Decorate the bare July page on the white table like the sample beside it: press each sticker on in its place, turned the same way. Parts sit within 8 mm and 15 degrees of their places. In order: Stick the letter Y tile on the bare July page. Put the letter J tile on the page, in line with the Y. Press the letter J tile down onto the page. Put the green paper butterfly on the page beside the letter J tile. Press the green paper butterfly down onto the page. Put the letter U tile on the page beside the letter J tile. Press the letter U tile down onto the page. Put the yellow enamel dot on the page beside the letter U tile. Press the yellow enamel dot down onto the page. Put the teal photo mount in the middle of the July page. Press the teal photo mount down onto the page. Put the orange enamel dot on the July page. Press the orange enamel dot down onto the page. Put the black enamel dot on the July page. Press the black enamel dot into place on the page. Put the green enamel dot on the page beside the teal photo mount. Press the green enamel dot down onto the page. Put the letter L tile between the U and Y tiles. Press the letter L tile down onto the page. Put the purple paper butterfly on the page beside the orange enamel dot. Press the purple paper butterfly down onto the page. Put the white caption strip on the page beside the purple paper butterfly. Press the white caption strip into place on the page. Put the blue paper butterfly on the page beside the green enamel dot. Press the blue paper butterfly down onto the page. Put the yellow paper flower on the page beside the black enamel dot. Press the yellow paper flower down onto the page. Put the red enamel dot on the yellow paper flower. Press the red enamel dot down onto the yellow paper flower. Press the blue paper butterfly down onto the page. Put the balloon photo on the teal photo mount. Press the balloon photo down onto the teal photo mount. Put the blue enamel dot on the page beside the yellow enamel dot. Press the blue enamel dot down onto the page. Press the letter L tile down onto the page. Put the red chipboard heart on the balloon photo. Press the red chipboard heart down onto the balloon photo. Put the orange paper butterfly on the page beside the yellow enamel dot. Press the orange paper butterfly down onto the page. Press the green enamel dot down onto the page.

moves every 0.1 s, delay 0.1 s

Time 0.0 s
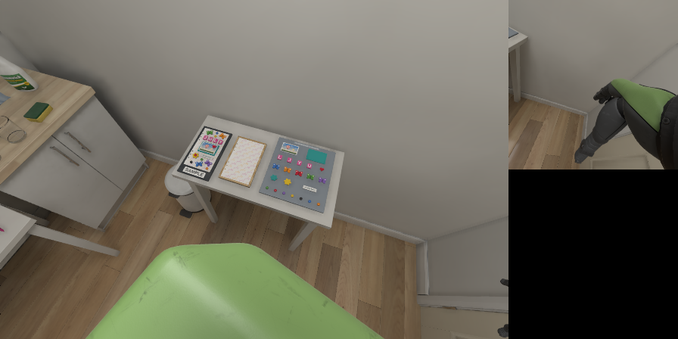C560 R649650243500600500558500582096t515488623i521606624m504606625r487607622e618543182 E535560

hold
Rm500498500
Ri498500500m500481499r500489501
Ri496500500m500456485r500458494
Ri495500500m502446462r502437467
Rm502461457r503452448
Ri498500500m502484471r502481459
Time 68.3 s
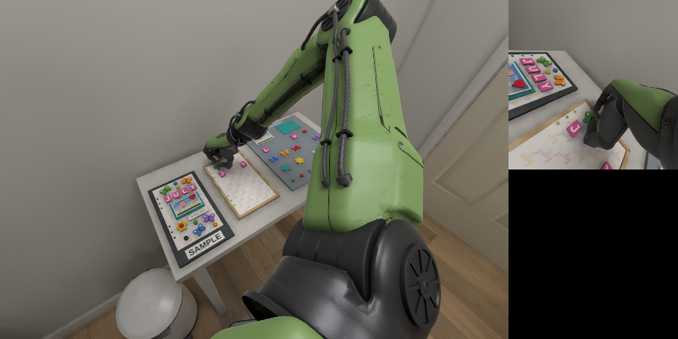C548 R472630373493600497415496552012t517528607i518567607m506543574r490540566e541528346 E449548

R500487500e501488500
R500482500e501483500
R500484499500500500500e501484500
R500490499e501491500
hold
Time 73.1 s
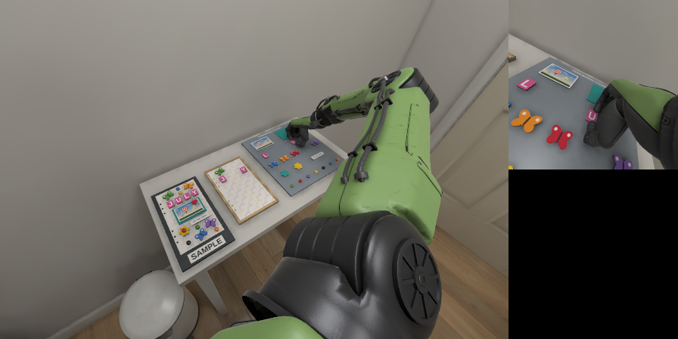C548 R541642412485598490445500583010t517528607i518563608m506543574r490540566e568553340 E449548

Rt500506497i501493496m500500497r500500497
R500499499t501506498i501494497r500500497
R500497500499499501500i501493497m500500497r500500497
R500493500498498502500t500506497m500500497r500500497
R500488500497497503500t500508496i502490496m500500497r500500497
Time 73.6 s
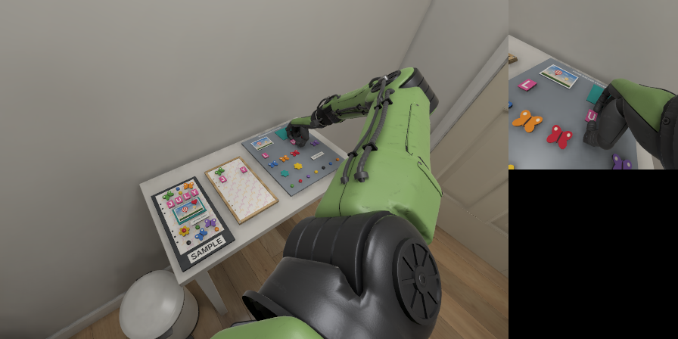C548 R541641412484598489444500583010t518529607i518563608m507543570r490540562e568553340 E449548

R500489500m500500497r500501497
R500494500499499501500
Rm500500497r500501498
R500500500
Rm500501497r500501498
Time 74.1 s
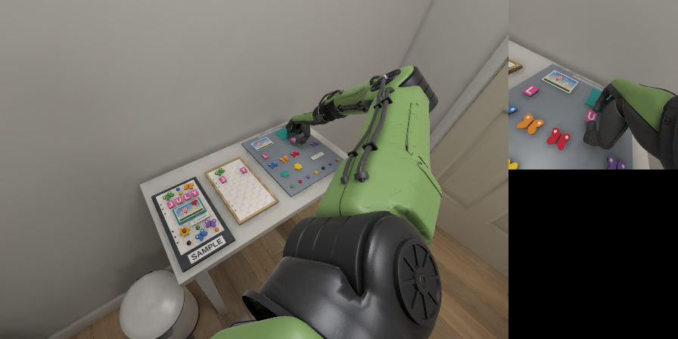C548 R541638412482597486442501581009t518529607i518563608m507543565r490541558e568553340 E449548

R499498500
R499493500e500495500
R500488500e500489500
R500489499e500489500
R500495499
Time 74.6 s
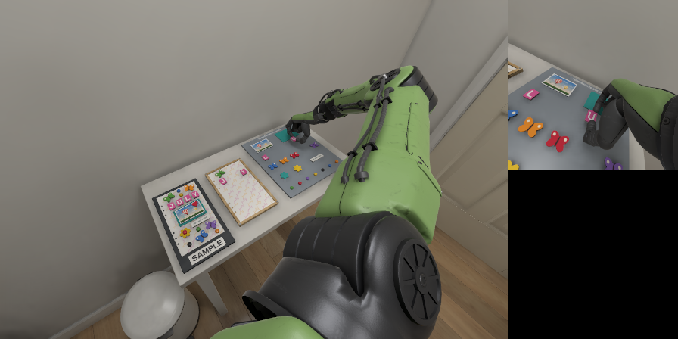C548 R541638412482597486442501581010t518529607i518563608m507544563r490542556e568552340 E449548

hold
hold
hold
hold
R493498496499498502500
R485499491498496504500
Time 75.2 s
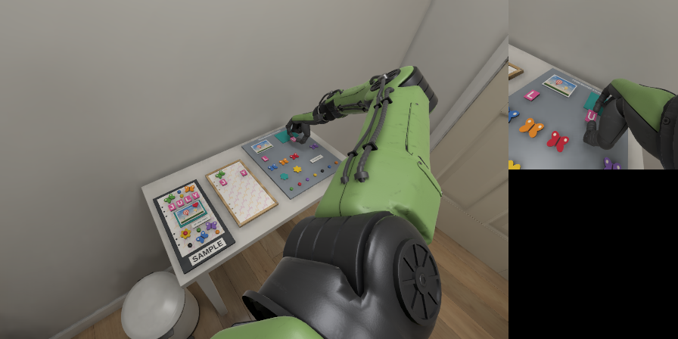C548 R541638412482597486442501581010t518529607i518563608m507544563r490542556e568552340 E449548

R475501486497495505500
R467503482496495506500
R460503479496496506500
R455504477496497505500
R454503476497498503500
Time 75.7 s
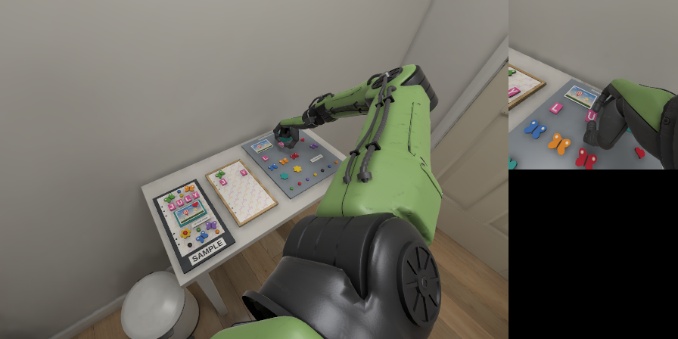C548 R526638404474594479435500576010t518529607i518563608m507544563r490542556e567552340 E449548

R454502475498499502500
R454501474
R455501472500500500500
R456501471501502498500
R457500469503503496500
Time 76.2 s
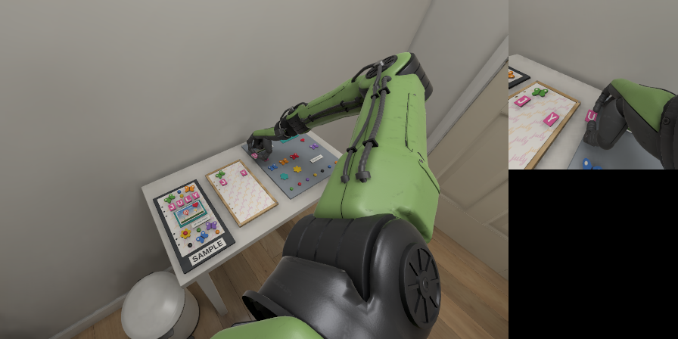C548 R501640390472593475434500575010t518529607i518563608m507544563r490542556e563547342 E449548

R462500467505504495500
R469501467506505494500
R480503472506506494500
R489504478505505494500
R495504486504503496500
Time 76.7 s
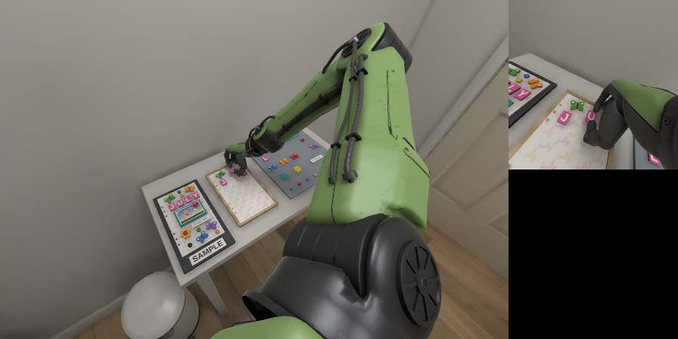C548 R482641373481597487441500581010t518529607i518563608m507544563r490542556e548537347 E449548

R499504492502502497500
R500505497501502497500
R500507499500501496500
R499506500499501497500
R499504500t500506497i501492496m500501500r500501500
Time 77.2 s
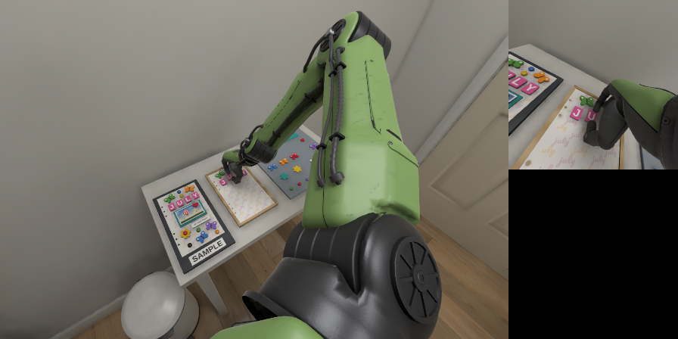C548 R482644370488599490444502583010t518529607i518563608m507544563r490542556e540535348 E449548

Rt500502499i500497499m500501500
Rt500499500i500501500m500499500r500499500
Rt500497500i500502500m500499500r500499500
Rt500496500i500504500
Rt500498500i500504500m500500504r500499503
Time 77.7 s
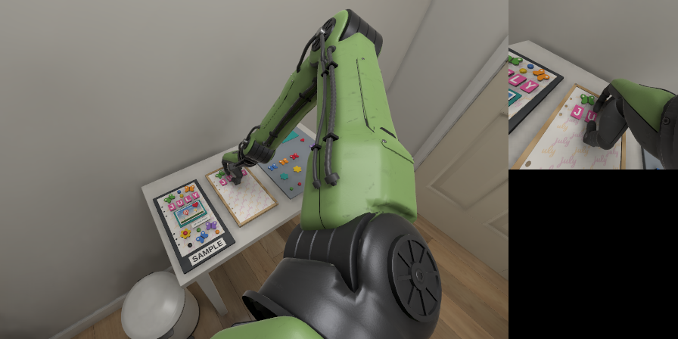C548 R482645370488599489445503583013t518527607i518565608m507544563r490542556e539534348 E449548

Rt499499500i499503500m500500506r500499505
Rm500499507r500499507
Rm500500506r500499506
R500498500m500500505
R500496499501499502500t500501499i500499499r500500503
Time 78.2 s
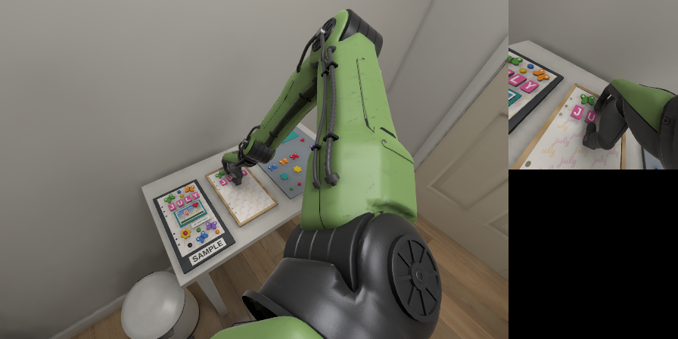C548 R482645370488599489445503583016t517525607i517568608m507543572r490540564e540534348 E449548

R502496495503502502500t500504499i500497499r500500501
R503497491504505502500t500502500i500498500r500500501
R504498489504507501500t500503499i500497499r500500499
R504499490503507501500t501500500i500499500r500500501
R503501493502504500500i500501500r500500501
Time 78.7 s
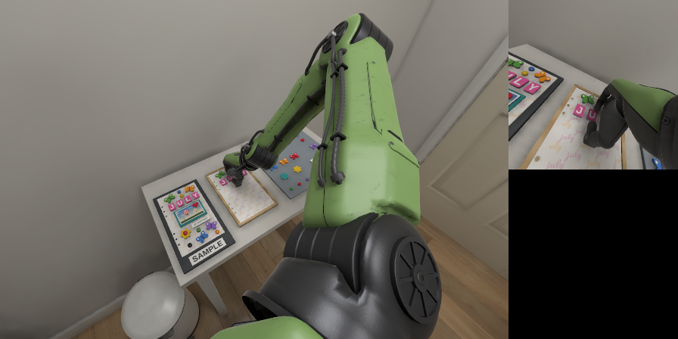C548 R483643366485599496451496587011t517529606i517565607m507544574r490540566e544536348 E449548

R501502497500502499500t500499501i500501501
hold
Rr500500499
hold
hold
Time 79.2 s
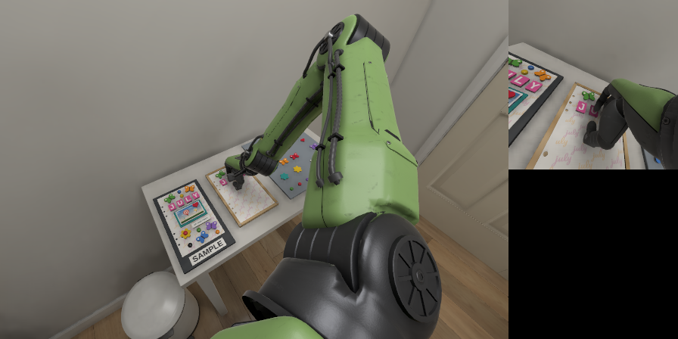C548 R483644365485599497454496588012t517528607i518566608m507544574r490540566e543536348 E449548

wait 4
R500500500
R500501500
R500503500499500499500
R500504500
hold
hold
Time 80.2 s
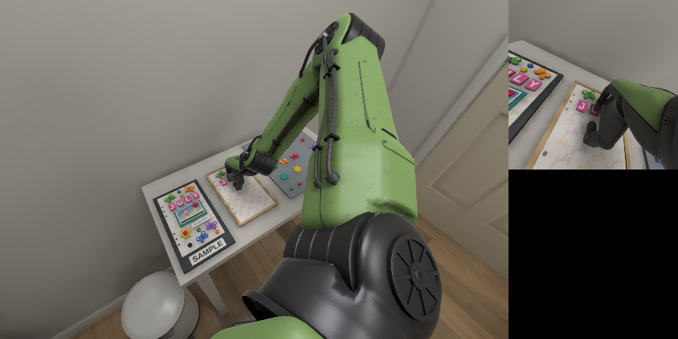C548 R484645365486599496454497589012t517528607i518566608m507544574r490540566e541536348 E449548

hold
R500500499
R499499499
R499500500
R500501500499500500500
hold
R500501500
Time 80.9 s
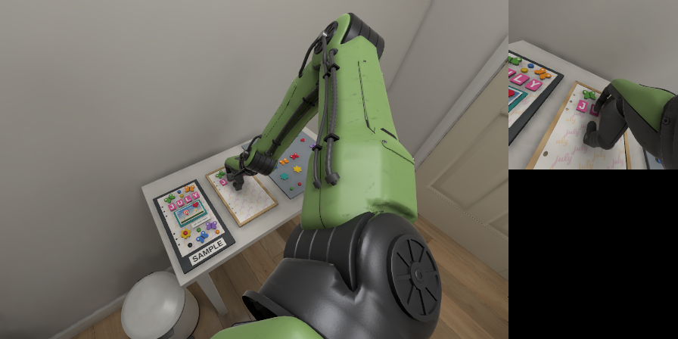C548 R483645365486599495454498589012t517528607i518566608m507544574r490540566e541536349 E449548

hold
hold
R500499499501500500500
R500498499
R500498500
hold
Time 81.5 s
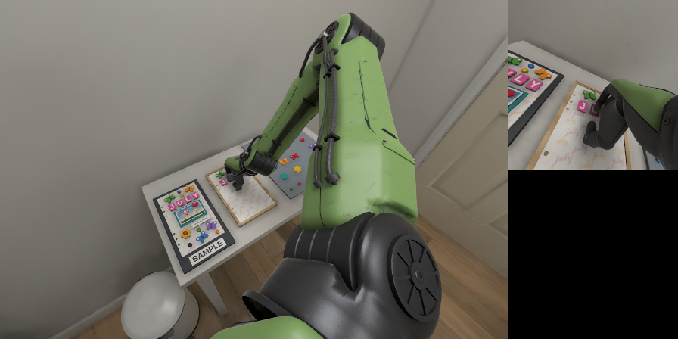C548 R483644365486599496453497588012t517528607i518566608m507544574r490540566e541536348 E449548

R500501500
R500503500499500499500
hold
hold
R500498499500500501500
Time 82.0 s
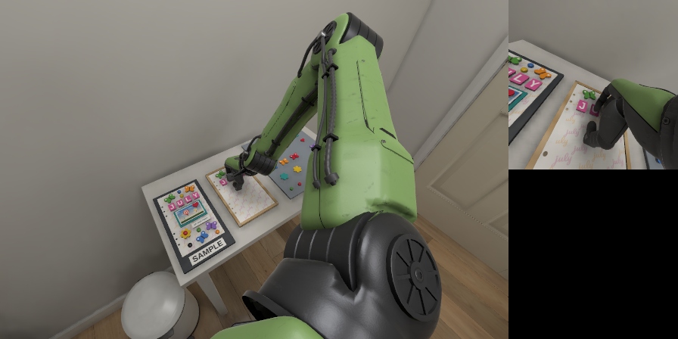C548 R483645365486599496453498588012t517528607i518566607m507544574r490540566e540535349 E449548

R500496499501500501500
R500496500
R499498501501500500500t500499500i500501500
R495499509
R491501515499501499500
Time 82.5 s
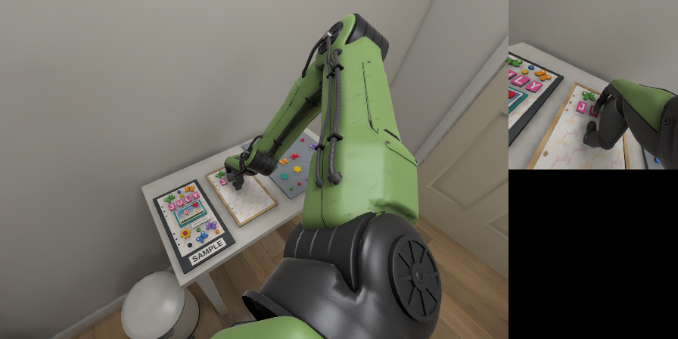C548 R483643365485599497453496588013t517527607i518566608m507544574r490540566e542536348 E449548

R493503511
R497504503499501499500
R500504499
R501503498500500499500
R501501498
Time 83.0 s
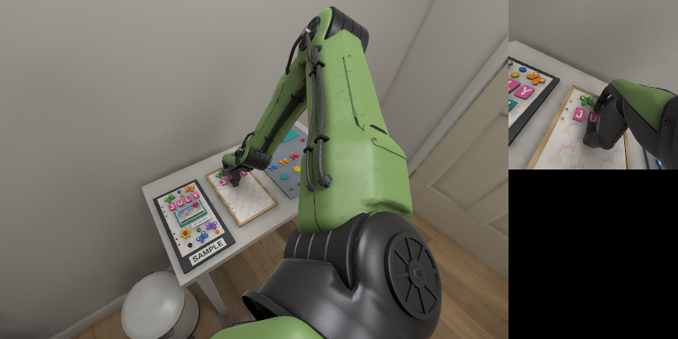C548 R481645369487599495455498589014t517527607i517567608m507544574r490540566e533534349 E449548

R501500498
hold
hold
hold
hold
R500500499
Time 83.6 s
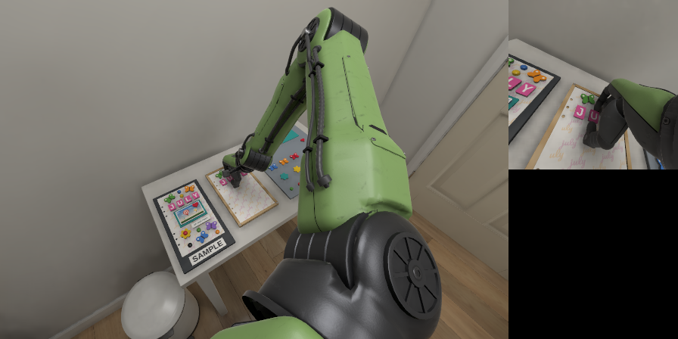C548 R481645368487599496454498589014t517527607i517567608m507544574r490540566e534534349 E449548

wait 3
R499499501i500500499
R499499502
R499497502500500501500
R499496501501499501500
R500495501501499501500
R500495500501499501500
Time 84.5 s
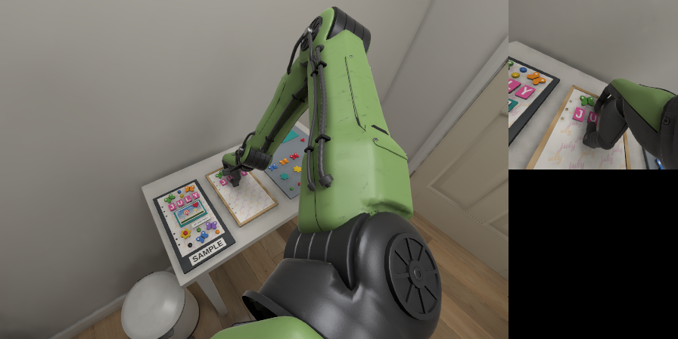C548 R481644369487599496454497589014t517527607i517567607m507544574r490540566e535534349 E449548

R500494500501499502500
R500494500501500502500
R500496500
hold
hold
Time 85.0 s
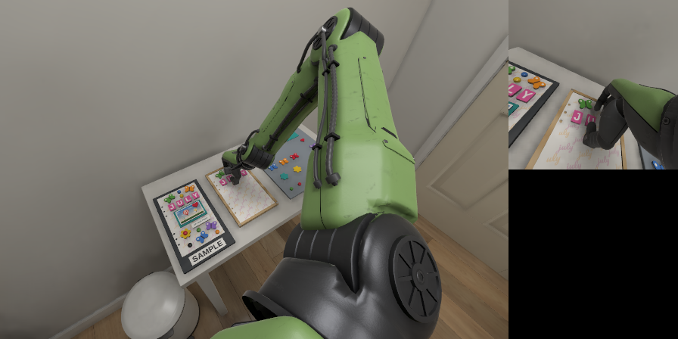C548 R481642369484599497453495588014t517527607i517567607m507544574r490540566e540534348 E449548

hold
R500498500
R500493500e501494500
R500486499e502488500
R500480499e503482499
R500474500500500500500e507479499
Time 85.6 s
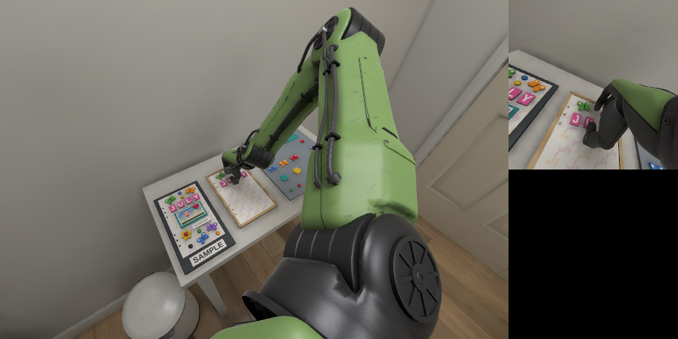C548 R481642369484599497453495588014t517527607i517567607m507544574r490540566e540534348 E449548

R500471500e509479498
R501473499e506479499
R501475499e503479500
R500476500e501478500
R500476500e500478500
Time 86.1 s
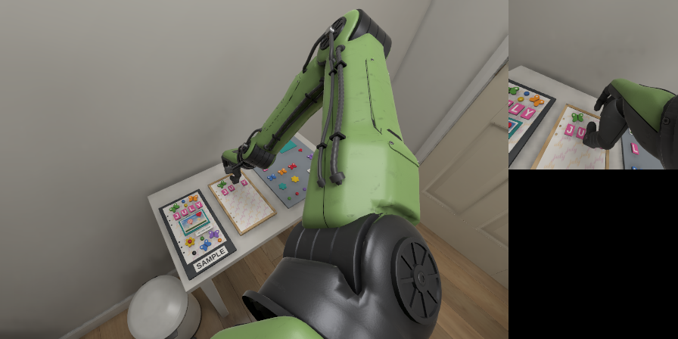C548 R481640369482598498453493588014t517527607i517567607m507544574r490540566e542534348 E449548

R500477500e499478500
R501477500e500478500
R500477500e500478500
R500480500e495477501
R500487500e493482501
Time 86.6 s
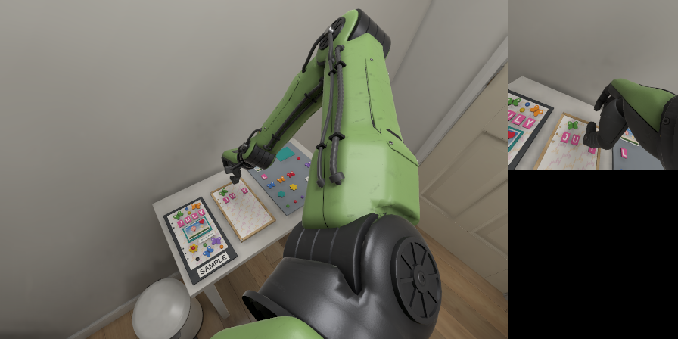C548 R481641369483598498453494588014t517527607i517567607m507544574r490540566e541533348 E449548

R500495500e496492501
hold
R500500500
hold
hold
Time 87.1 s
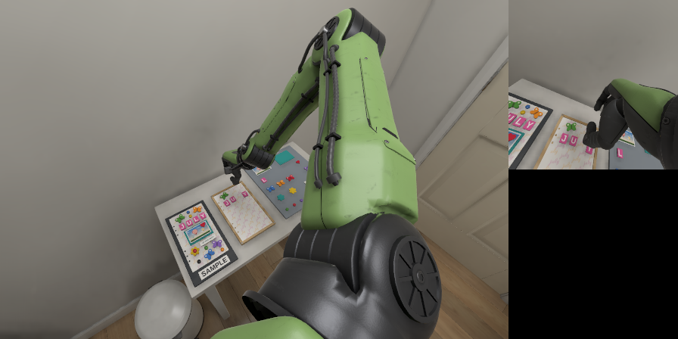C548 R481642369484599497453495588014t517527607i517567607m507544574r490540566e540534348 E449548

R500500501498498500500t500501499
R502502503496496501500t500504498i500497499m500500499r500500499
R507504506493494502500t500503500i500497501m499500500r500500501
R513507507492491503500t500501500i500499500r500500501
R519510508492488503500t500504499i500496499m500500498r500500498
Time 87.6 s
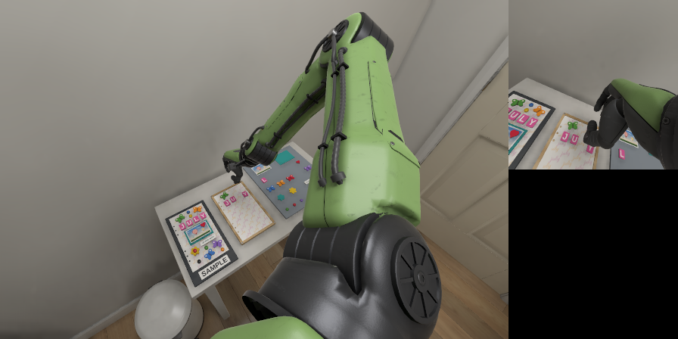C548 R483643371482598489447500585010t517530606i517565608m506543574r490540566e549538347 E449548

R525512508492487503500t500499500i500499500m500500501r500500499
R532514507493486504500t500502499i500496499m500500499r500500499
R538515505494484504500t500499500i500499500m500500501r500500501
R543515504497484504500t501503499i501496499m500500499r500500499
R545514503499485504500t500499501i500501501m500500502r500500501
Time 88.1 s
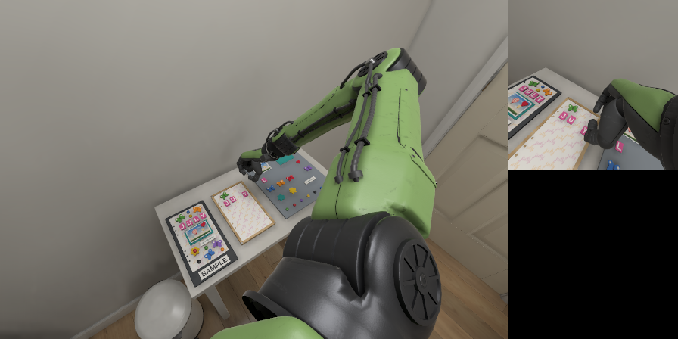C548 R497649373481594473428506569007t517531605i518562607m506543573r490540565e562548343 E449548

R546514501501487503500
R547514500503488502500
R547514499505489502500
R546514499506491501500
R546515498507492499500
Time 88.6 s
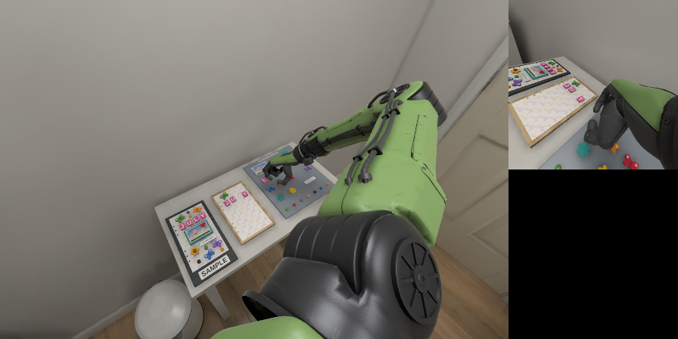C548 R525658374483595473413498549008t518530606i518563608m506543575r490540566e576560334 E449548

R545516498508493498500
R545517497509494497500
R543518496510496495500
R536519496509498494500
R529517497508499493500
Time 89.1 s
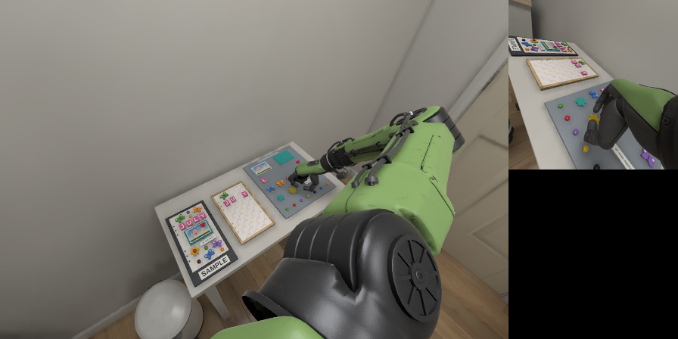C548 R550668373490599487408496539008t518530606i518563608m506543575r490540566e583567327 E449548

R519513498506500494500
R510508499504500495500
R504504499
hold
hold
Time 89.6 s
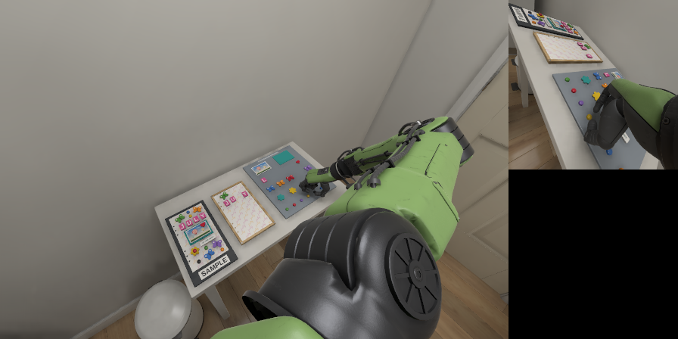C548 R558673373498600495407500538008t518530606i518563608m506543575r490540566e584568325 E449548

R494507501503503498500
R490513501507505497500
R492512500507504497500
R497508500505503498500
R499505500503502499500
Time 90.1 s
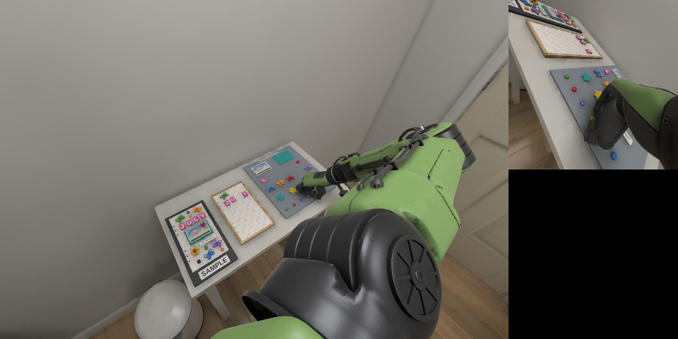C548 R555677373502600503410501543008t518530606i518563608m506543575r490540566e586571322 E449548

R500504500502501500500
hold
R500500500
hold
R500500500500500500500t500505500i500495500
hold
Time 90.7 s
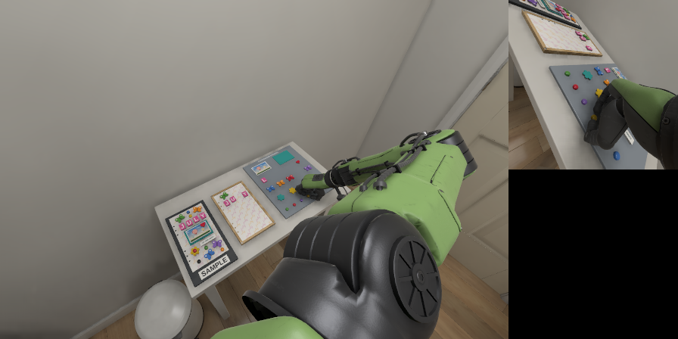C548 R555678373502600505410500544008t518530606i518563608m506543575r490540566e587572321 E449548

Ri500495500
Ri501495500
Rt500497500i501495500
Rt500498500i500499500
Rt500501499i500498498m500500498r500500499
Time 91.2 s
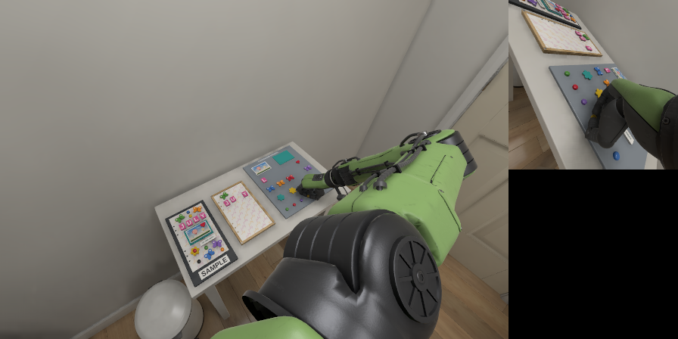C548 R555678374502600505410500544001t518534606i519557608m506543575r490540566e586572321 E449548

Rt500504498i500497497m500500497r500500497
R500500499i500497498m500500497
Rt501504498i501496498m500500497r500500497
R499499500i501495498m500500497r500500497
R500497500499499500500t500505498i501494497m500500497
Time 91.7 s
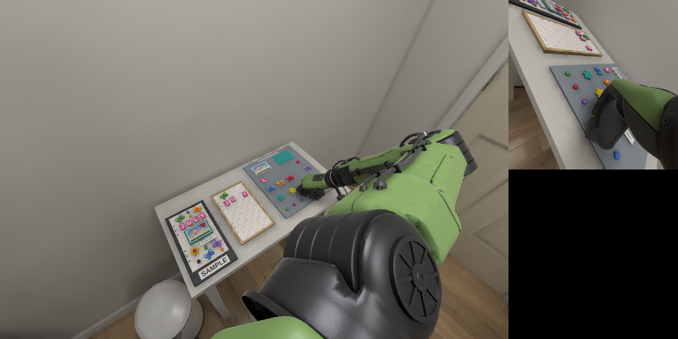C548 R555678373502600505410500544001t518534606i519557607m506543571r490540563e586572321 E449548

R500493500496498501500t500506498i501493497m500500497r500500497
R500488500494496502500
R500488500494496502500m500500497r500501498
R500493500
Rt500507496m500500497r500501498
